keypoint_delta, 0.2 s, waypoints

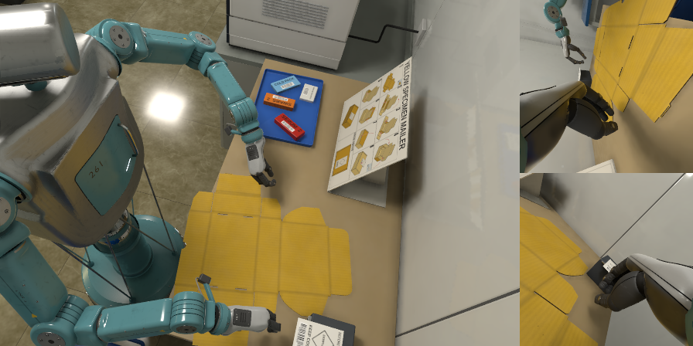R 77 925 155, 37 93 -2, 93 -37 -7, 12, tips 15 33 125, 21 61 126, 4 61 125. L 98 926 578, 57 82 -4, 7 0 100, 12, tips 15 -33 124, 21 -60 125, 4 -60 125. Base. Camera 1843, 6 84 54, 100 -7 0

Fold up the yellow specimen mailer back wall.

R497528499500499499500499499t500500500i500500500m500500500 L497528499502500505501500496t500500500i500500500m500500500
